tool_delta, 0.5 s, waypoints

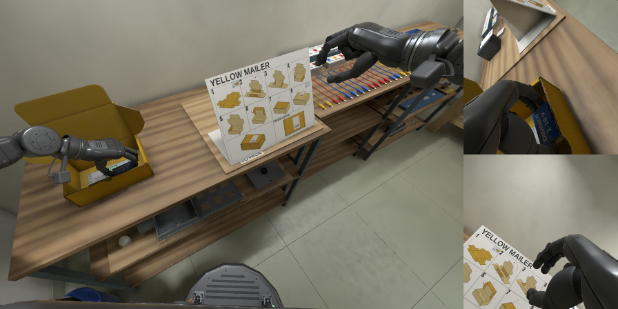R 216 221 418, -36 82 45, -50 -58 64, 30, tips 15 25 125, 24 69 125, 6 70 125, -10 40 66, -21 39 59. L -354 517 351, -6 99 9, -83 0 -55, 55, tips 16 -11 124, 24 -82 125, 6 -81 126, -10 -43 56, -22 -42 51. Base. Head 2 50. Camera 1403, 0 79 62, 100 0 0

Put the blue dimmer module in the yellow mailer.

R500500500500500500501i500500500m500500500r500501500l501500500 L492500541500500500485t500487499i500506500m500508499r500501500l501501501 B500500500
